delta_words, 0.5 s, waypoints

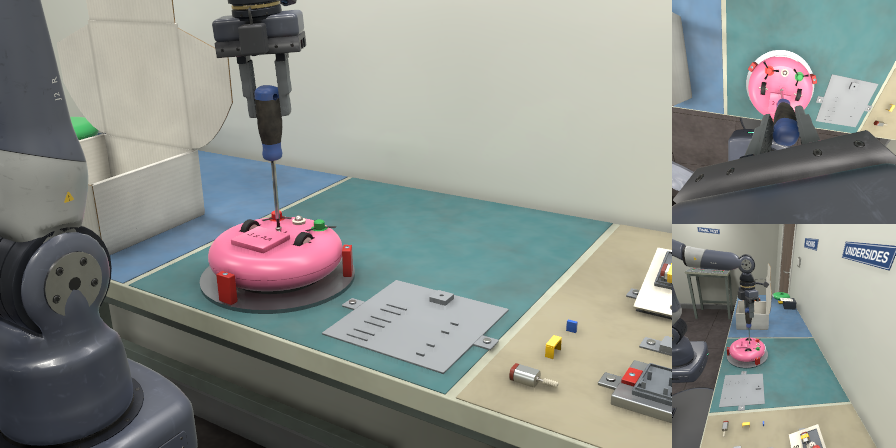R -100 216 999, 5 100 1, 99 -5 -14, 33. Base. Camera 464, -2 36 93, 100 5 0

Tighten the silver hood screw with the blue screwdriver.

R right 3 down 4 near 2 cw 64 close 9 B500500500
